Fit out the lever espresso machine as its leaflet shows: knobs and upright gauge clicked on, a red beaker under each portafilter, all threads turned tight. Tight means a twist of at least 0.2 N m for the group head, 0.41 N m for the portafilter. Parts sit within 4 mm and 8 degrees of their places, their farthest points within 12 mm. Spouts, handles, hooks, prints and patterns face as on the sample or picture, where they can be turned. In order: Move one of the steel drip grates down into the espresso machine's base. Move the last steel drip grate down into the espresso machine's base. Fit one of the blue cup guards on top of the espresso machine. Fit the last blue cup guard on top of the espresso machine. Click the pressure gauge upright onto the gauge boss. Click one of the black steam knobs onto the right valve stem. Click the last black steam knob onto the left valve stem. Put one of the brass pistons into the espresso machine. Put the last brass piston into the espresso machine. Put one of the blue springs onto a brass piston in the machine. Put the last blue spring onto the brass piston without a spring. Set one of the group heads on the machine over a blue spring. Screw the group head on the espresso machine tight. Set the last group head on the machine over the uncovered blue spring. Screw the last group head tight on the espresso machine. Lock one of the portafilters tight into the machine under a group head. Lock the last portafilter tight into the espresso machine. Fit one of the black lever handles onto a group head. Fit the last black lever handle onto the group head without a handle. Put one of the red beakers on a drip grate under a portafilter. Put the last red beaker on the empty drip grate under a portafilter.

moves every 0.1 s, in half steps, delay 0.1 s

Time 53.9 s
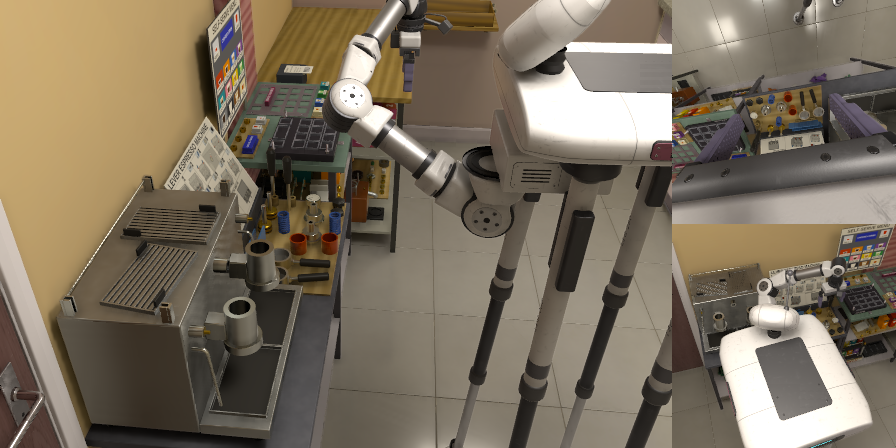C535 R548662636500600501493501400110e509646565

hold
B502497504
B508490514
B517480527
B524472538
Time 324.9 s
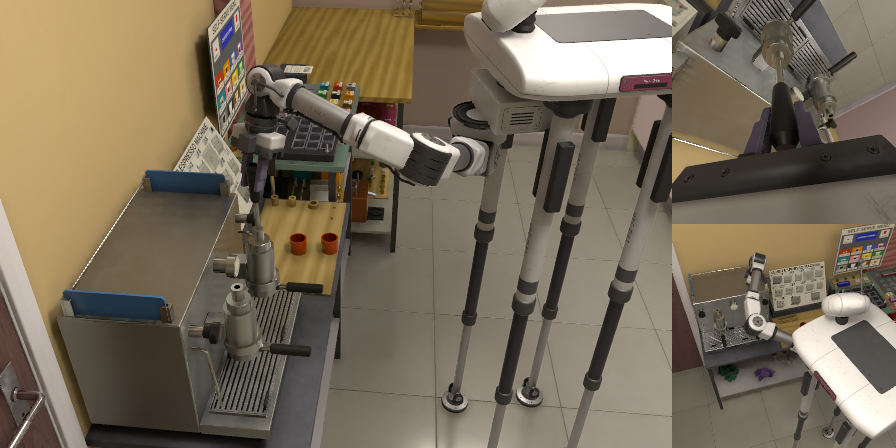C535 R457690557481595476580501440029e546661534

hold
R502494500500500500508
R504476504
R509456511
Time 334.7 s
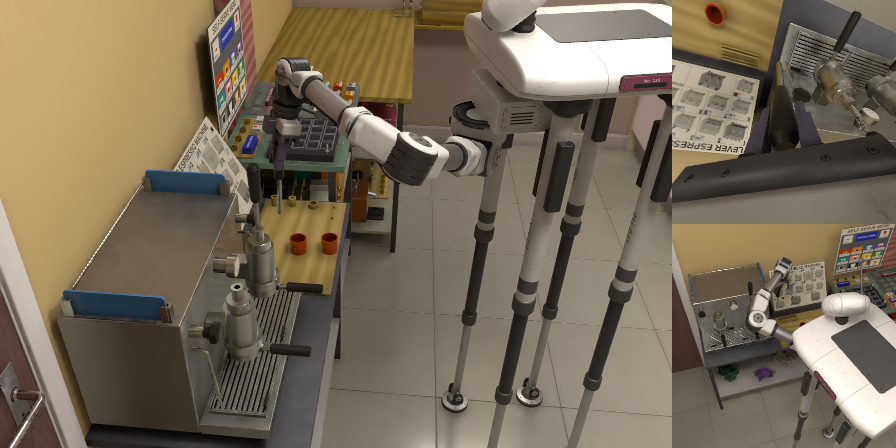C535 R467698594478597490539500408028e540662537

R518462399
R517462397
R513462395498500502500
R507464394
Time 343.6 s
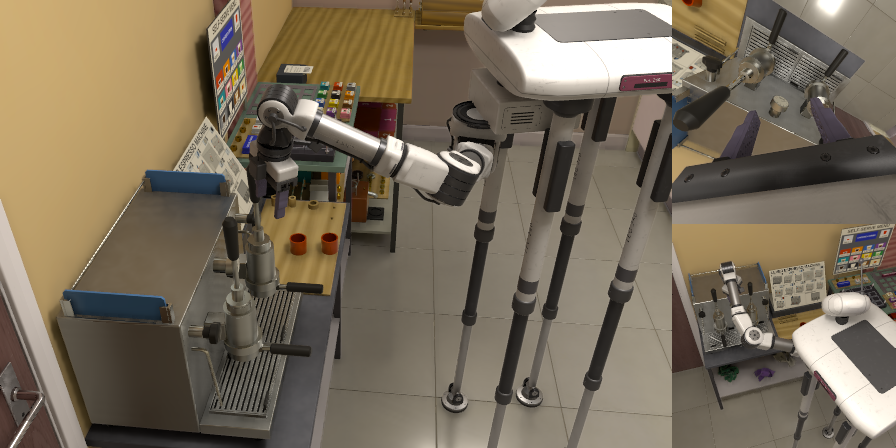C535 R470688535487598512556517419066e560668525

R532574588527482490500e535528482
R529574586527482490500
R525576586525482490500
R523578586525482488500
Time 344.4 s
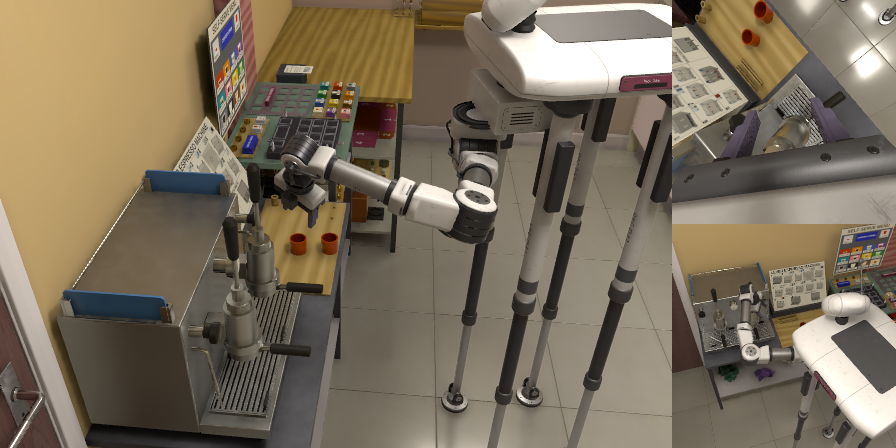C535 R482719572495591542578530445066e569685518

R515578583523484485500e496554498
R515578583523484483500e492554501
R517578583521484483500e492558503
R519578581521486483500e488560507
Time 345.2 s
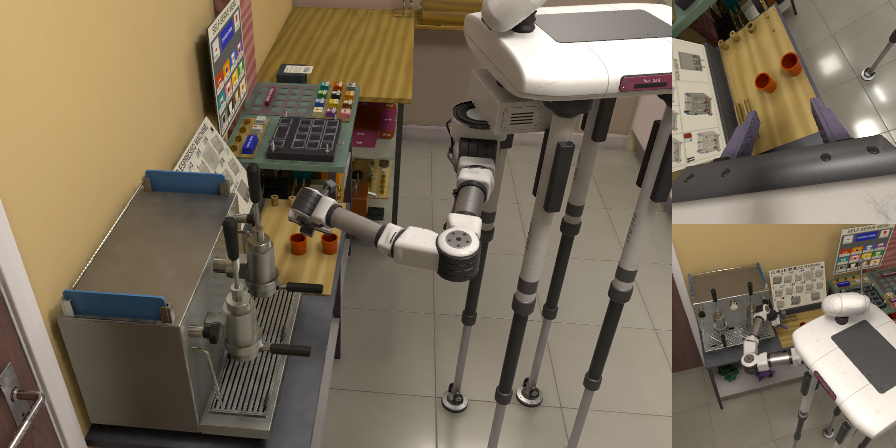C535 R490752607503573569594521474066e565710520

R525572584519488479500
R525572582519490479500
R523570580517492481500
R519566571515492483500
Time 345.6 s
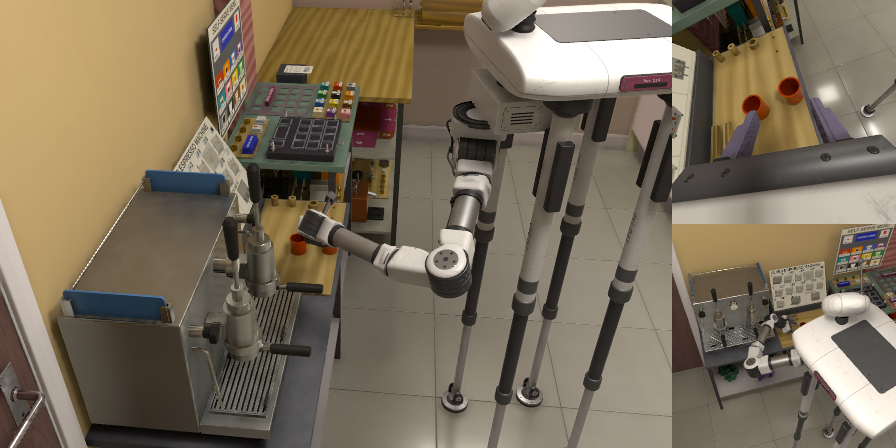C535 R495768625508561579598509484066e563725524

R515552555511494487500
R508538537
R503520518502498498500
R502506506
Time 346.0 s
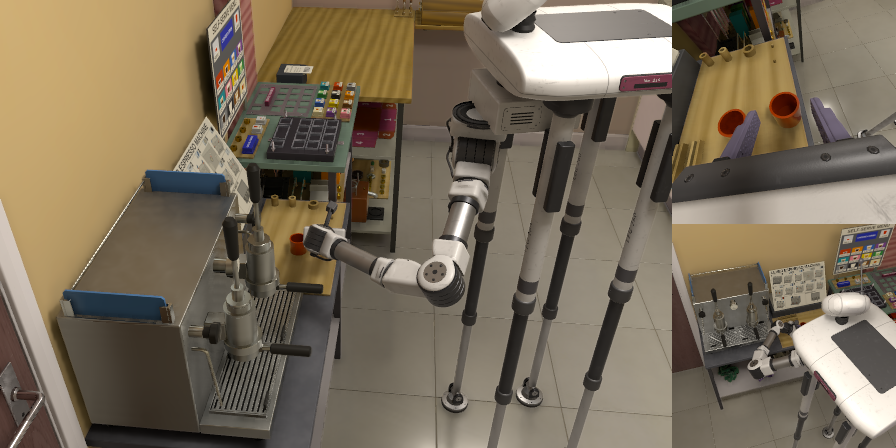C535 R498779637510553584599500488066e560735529

hold
hold
R497518508
R497536516
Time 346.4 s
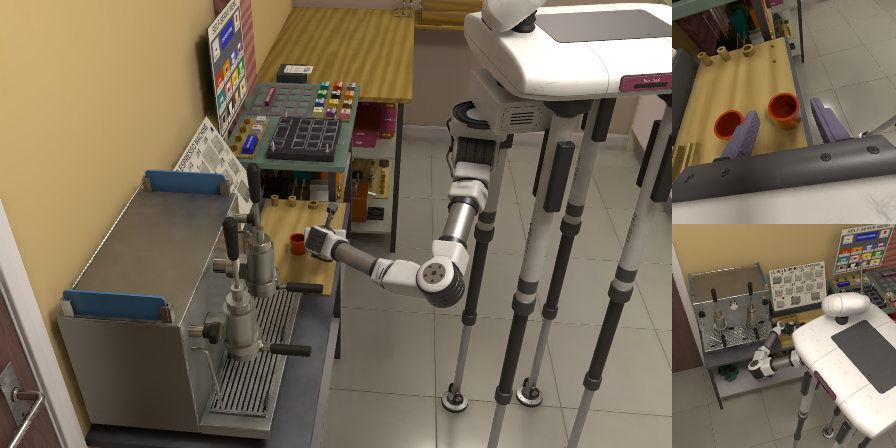C535 R498780638510553584599500489066e561736530

R498544524
R500540528498502500500
R502530530
R502520528
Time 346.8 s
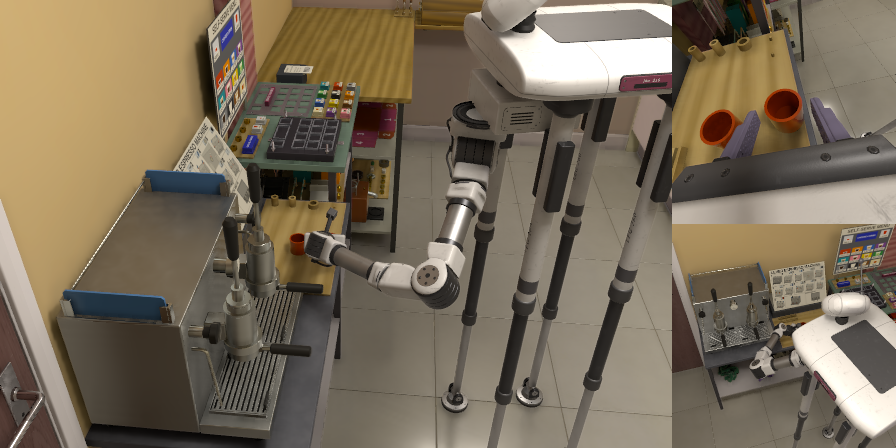C535 R498788643510553584599500488066e558740533

R501510516
hold
hold
R500500500500498500497
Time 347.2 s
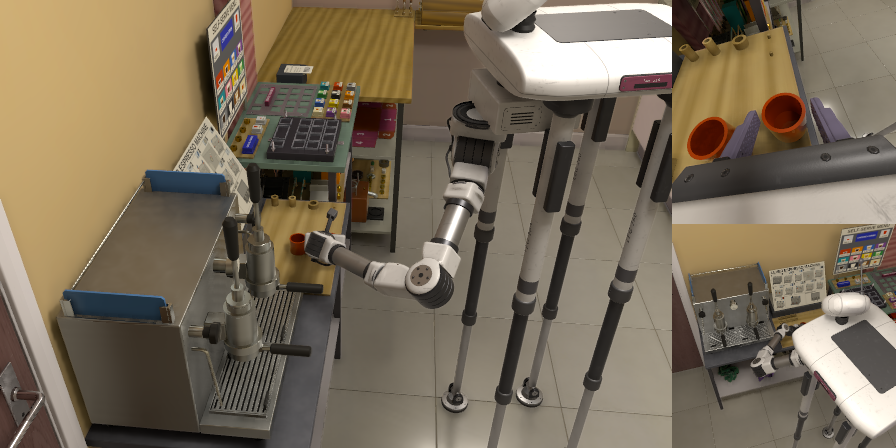C535 R498791646510553584599500488066e556741535

hold
hold
hold
hold
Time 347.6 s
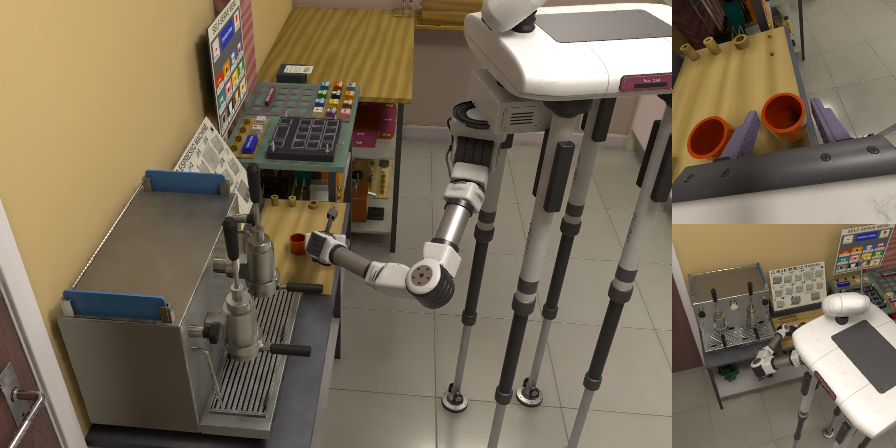C535 R498791646510553584599500489063e556741535

R500500500500502500497
hold
R500500500500500500497
hold
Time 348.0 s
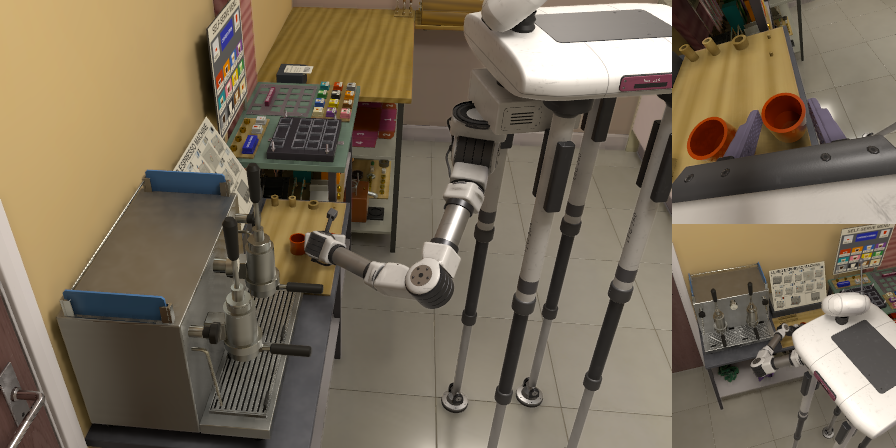C535 R498791646510553584599500488057e556741535

R500500498500500502497
hold
R500500500500500500497
hold
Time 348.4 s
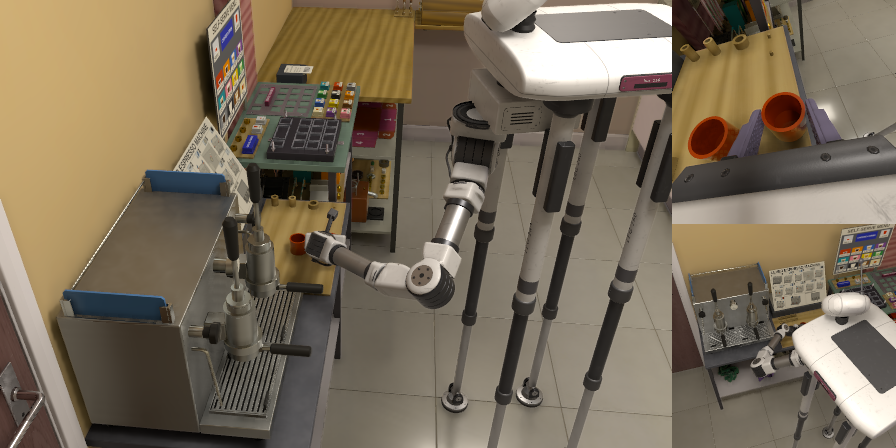C535 R498791646510553584599501488051e556741535

R500500500500500500497
hold
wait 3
R500482500
R500462496500498500500
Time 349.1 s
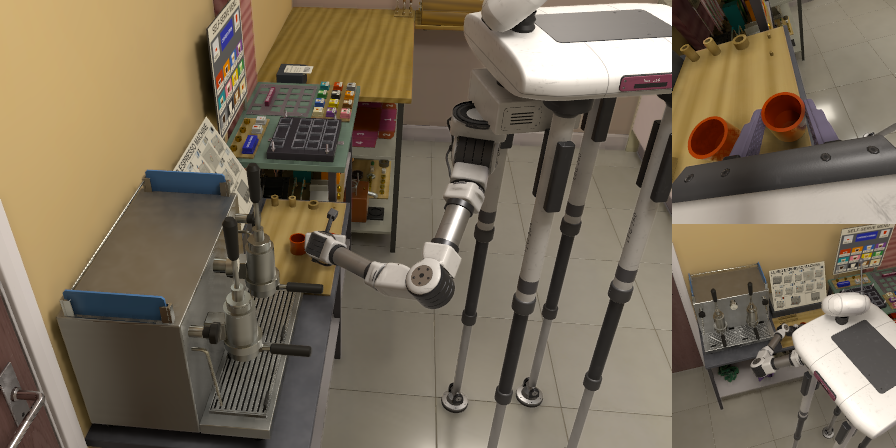C535 R498790646510553584599500488050e556741535

R503452478500494500500
R507454456500490500500
R513456429498486500500
R520458411498480500500
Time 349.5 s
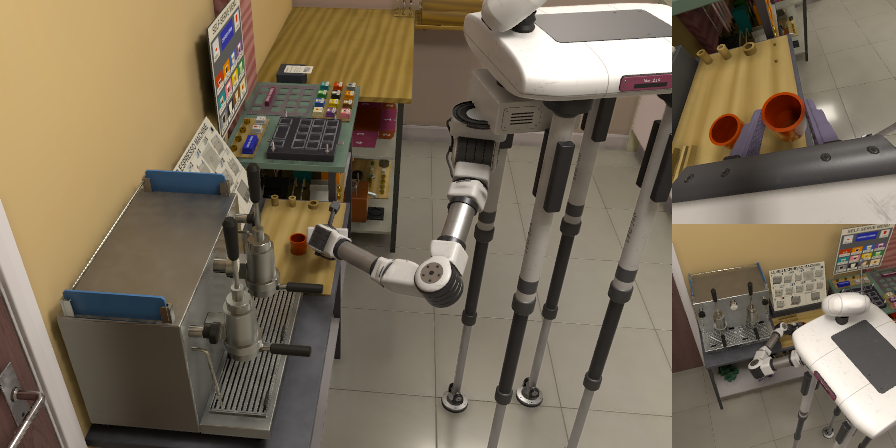C535 R499781640505554584600501493050e560736530

R530462406498478500500
R538462408500478500500
R548458415500480498500
R553454419500482498500
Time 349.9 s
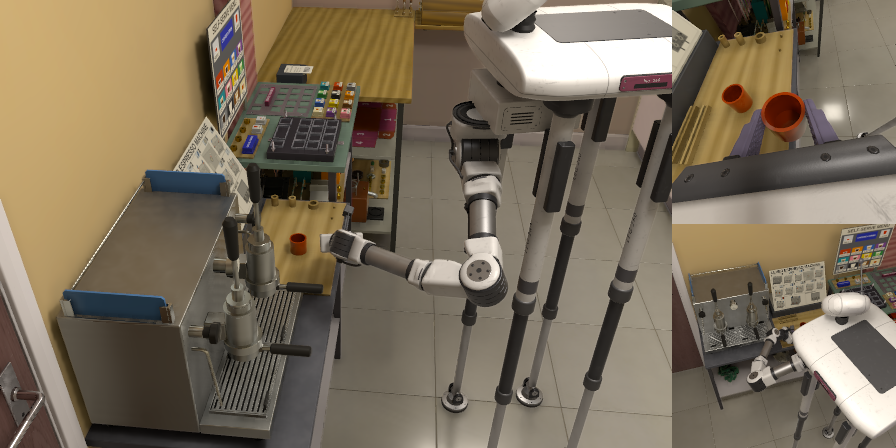C535 R506772620491555583600501510050e582727521

R549452417500484500500
R540454412500486500500
R524460403500488500500e589478514
R510466398502490500500
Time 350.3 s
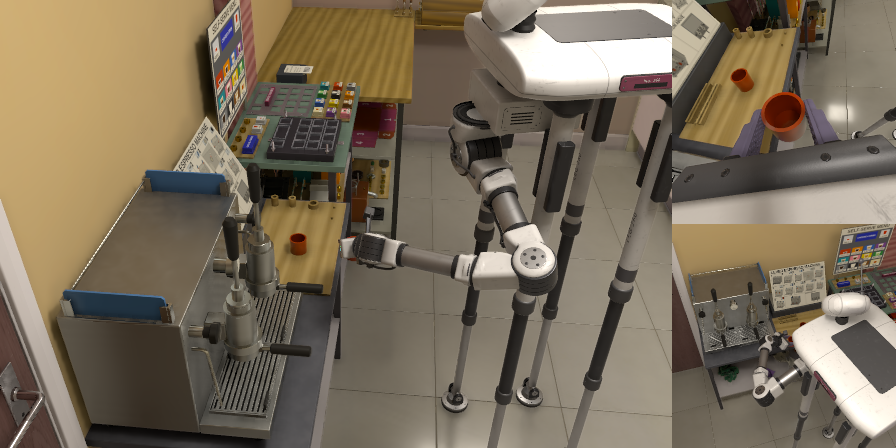C535 R515762602482555581598500522050e607719520

R497472394502492500500
R487476393500492500500
R481482393500492500500
R477486394502492500500
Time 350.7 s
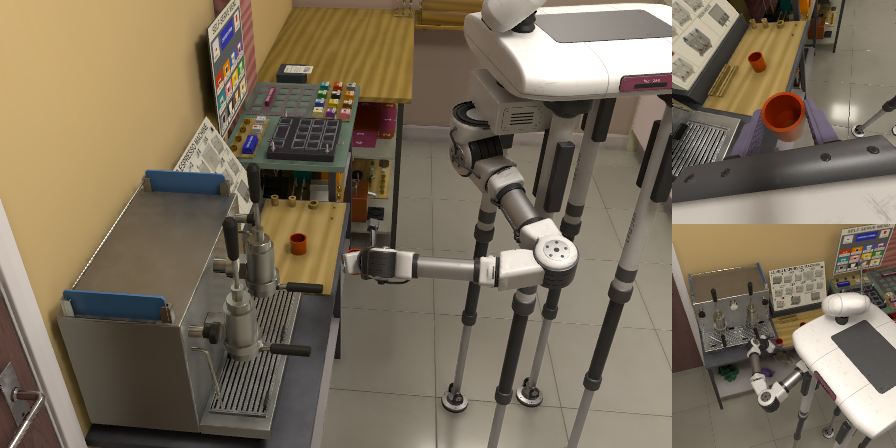C535 R514757579476555580596500528050e618716523

R471488394502492500500
R465492396500492500500
R456496399500492500500
R450500405500492500500
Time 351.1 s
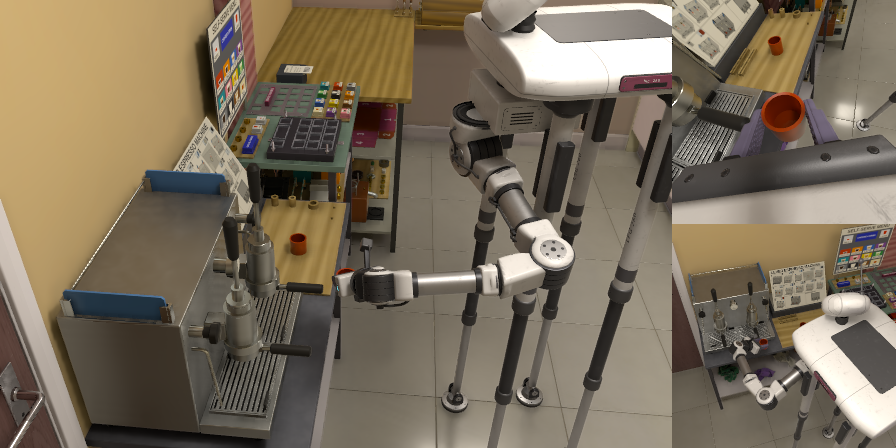C535 R507755556472554579594500534050e615715521

R439508414500492500500
R430514427500492500500
R423522451500494500500
R420528473500494500500
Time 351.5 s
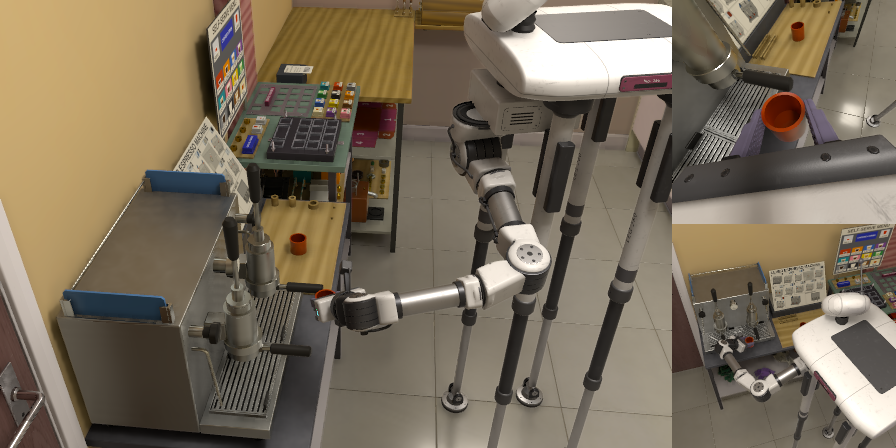C535 R494756539467554578592500539050e602716519

R414536501500494502500e424514499
R410542524
R413546547498496500500
R418546561
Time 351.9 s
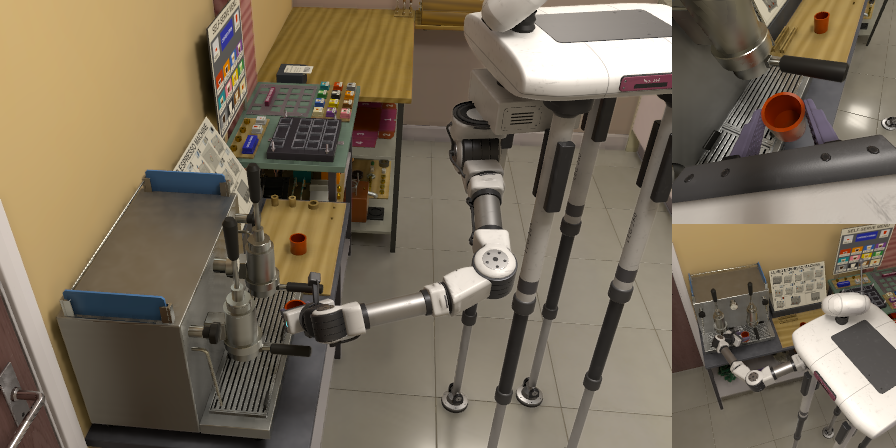C535 R476764540465553577591500541050e585719518

R428544568
R438540568
R454530555
R469520540
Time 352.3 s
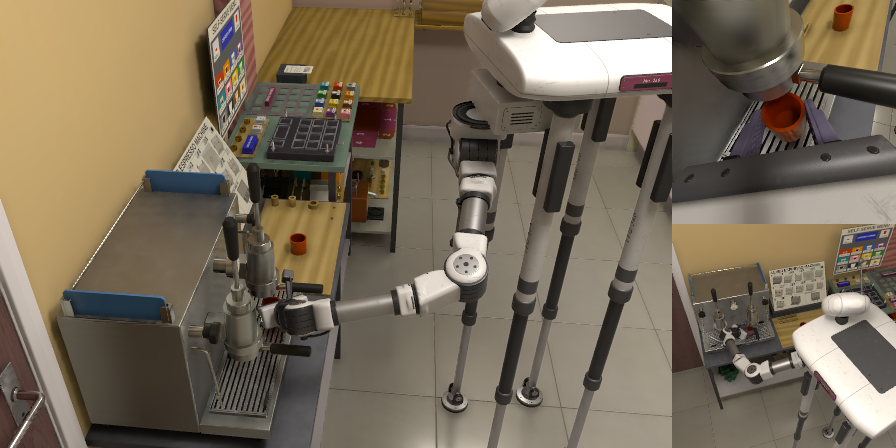C535 R462772554464554577591500542050e572724522

R485510521
hold
hold
hold
R498500504
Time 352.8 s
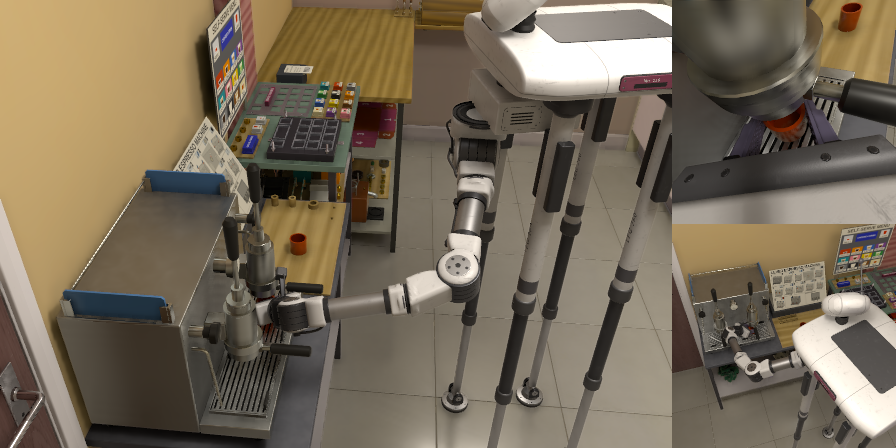C535 R459774558464554576591500542050e568726523

R494502508500498500500
R494504508
R496506506502498500513
hold
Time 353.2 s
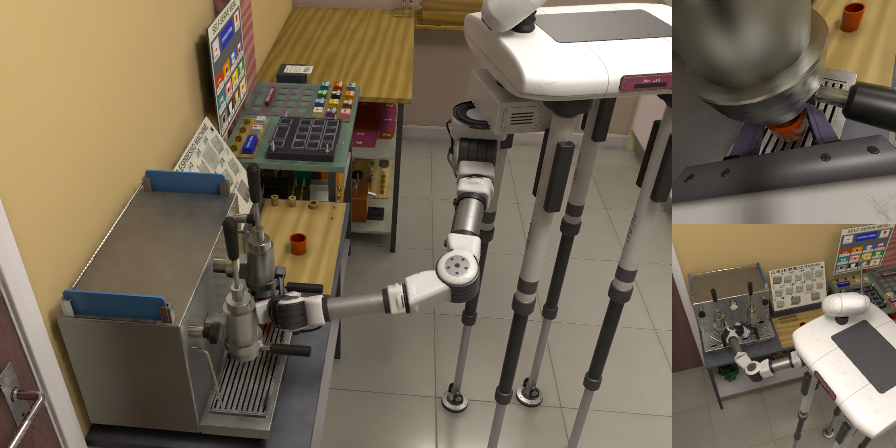C535 R458775559463554576590500543050e568726523

R500502502500500500500
R500502500
hold
hold
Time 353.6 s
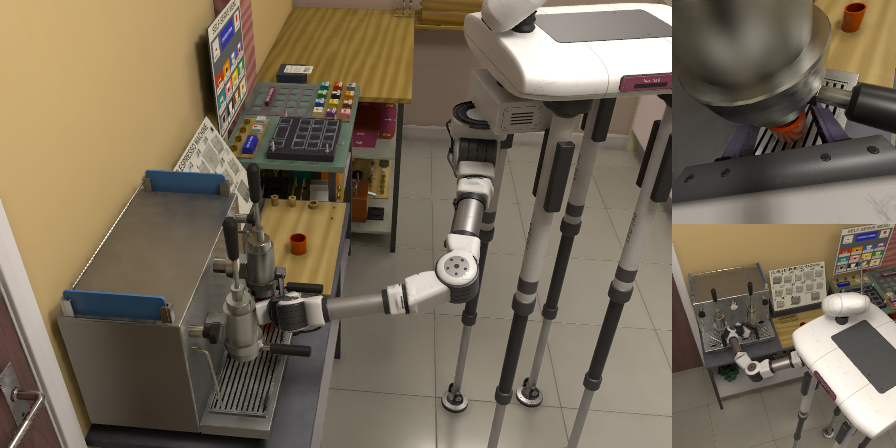C535 R458775559463553576590500543063e568727523

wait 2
R511490483
R522480465
R531480460
R536486468500500500503
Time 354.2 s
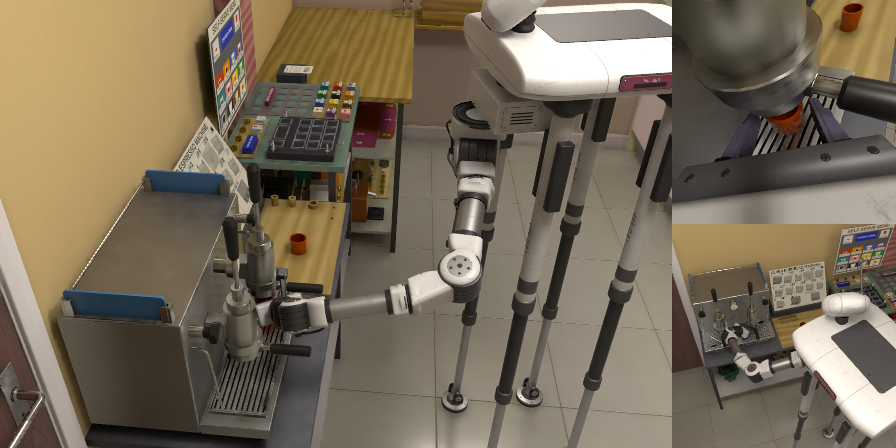C535 R460773556463553576590500544063e570726522

R551500485500502500500e547494491
R568514502
R583528523500502500500
R590536538500504500500
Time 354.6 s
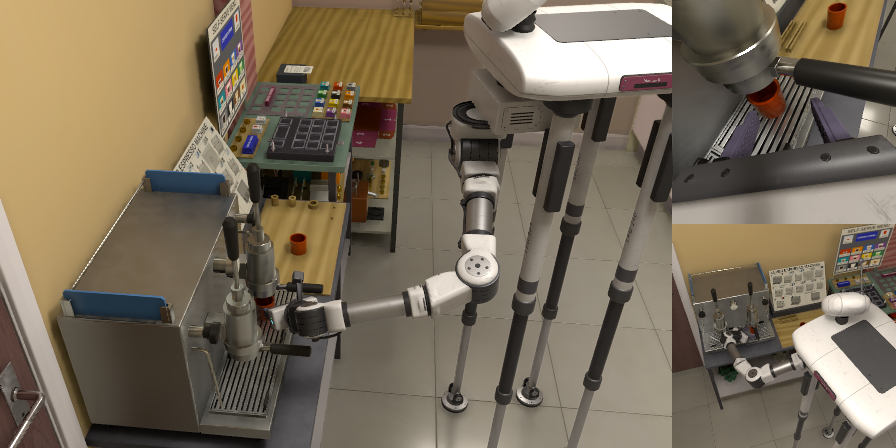C535 R470773552463553576590500543066e580725521

R589538550
R587538556500504500500
R586536564500504500500
R582528567500506500500
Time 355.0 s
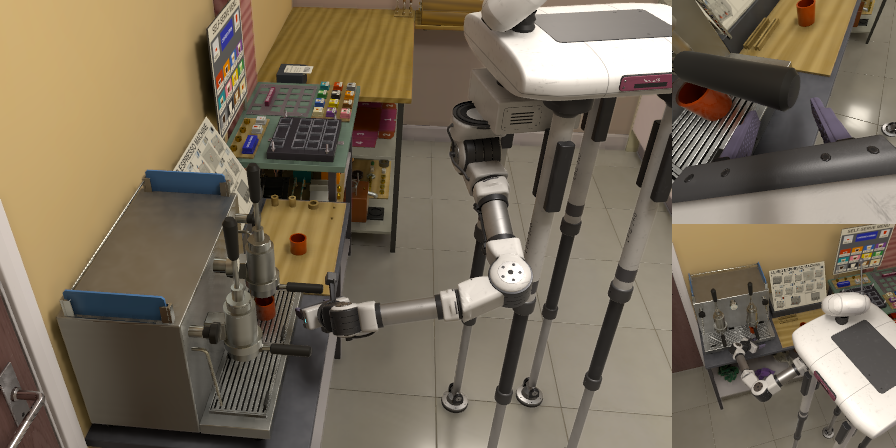C535 R489781562465553577591501541066e598729522

R568514568500506498500
R550498567500508498500
R528484570500510498500
R505474574500510500500
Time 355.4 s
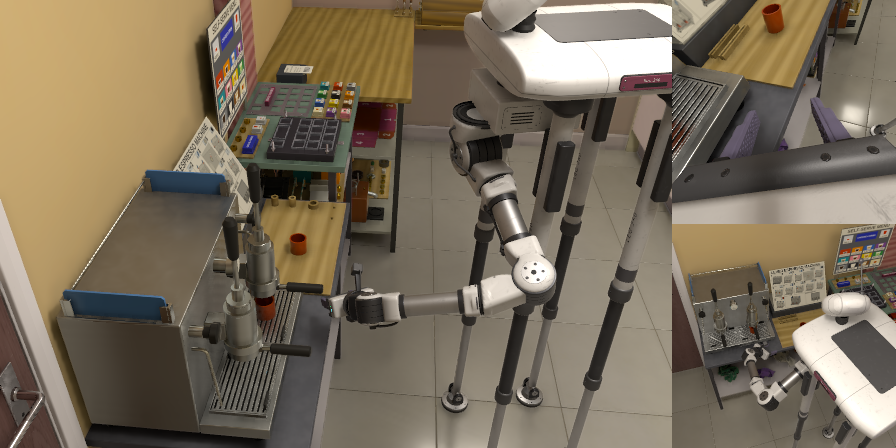C535 R504784576468554578593501538066e611730525

R481470585500510500500
R462470592500512500500
R452478595500512500500
R446486595500512500500
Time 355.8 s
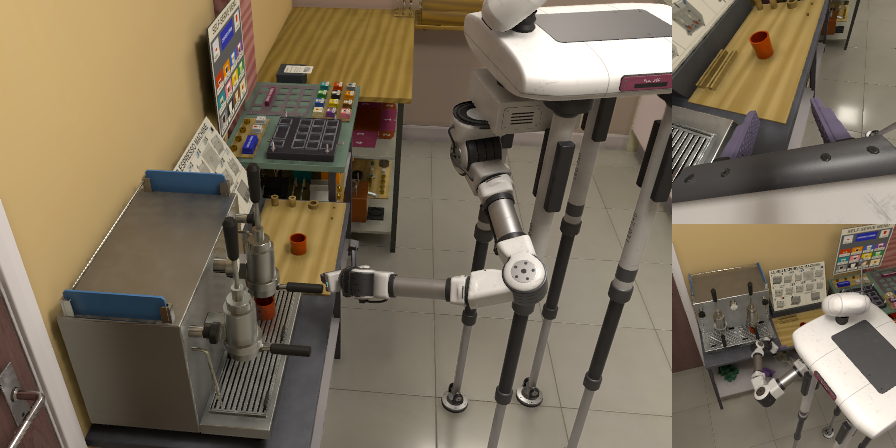C535 R502778594474554580595500530066e602728522

R444492595502510500500
R442494592502510500500
R440498592500510500500
R442504592500510500500
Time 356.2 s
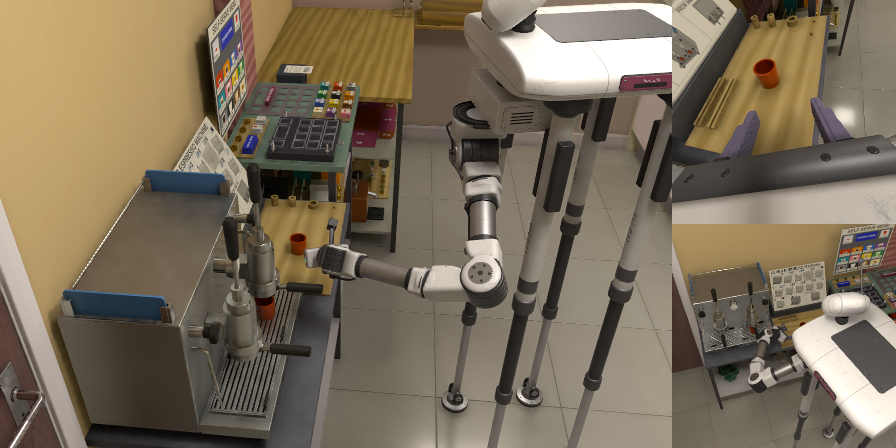C535 R490776614481553583598500522066e579730522

R446508585502508500500
R455512573502506500500
R468516554
R484518535500502502500
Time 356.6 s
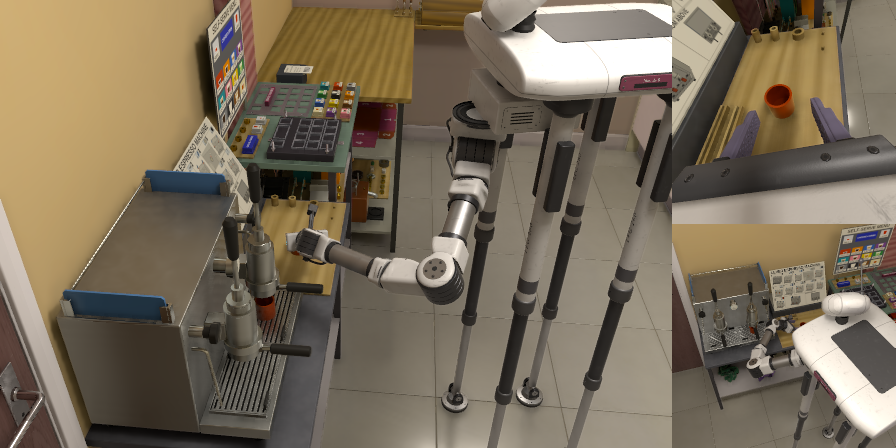C535 R479777632487553584599499515066e558732529

R493512516
hold
hold
hold
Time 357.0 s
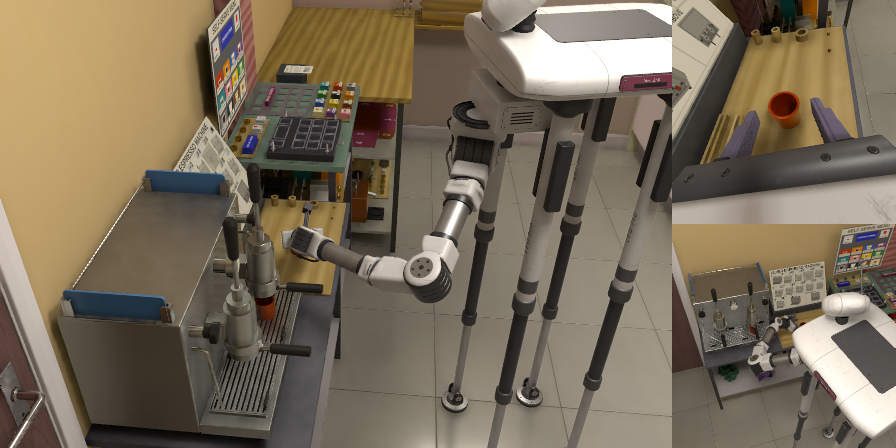C535 R477780637488553584599500514066e554734532

R497518510
R495536520498498498500
R492544528
R490540529
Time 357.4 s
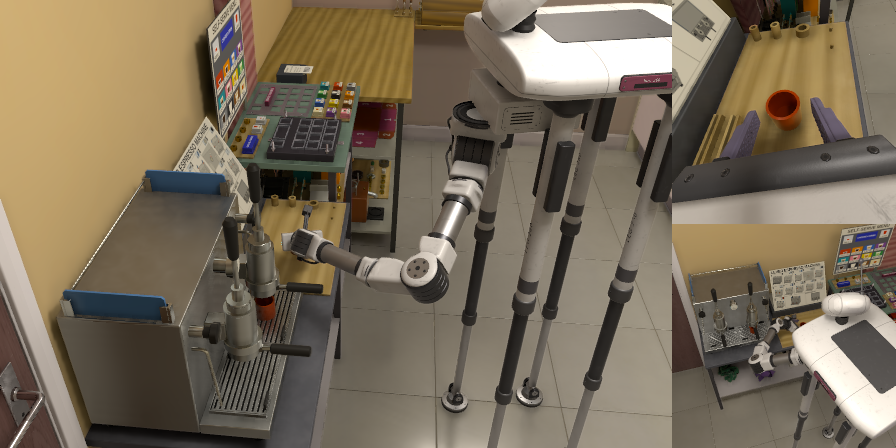C535 R476785640488553584599500515066e552735533

R494530530
R496522526
R497510516
hold
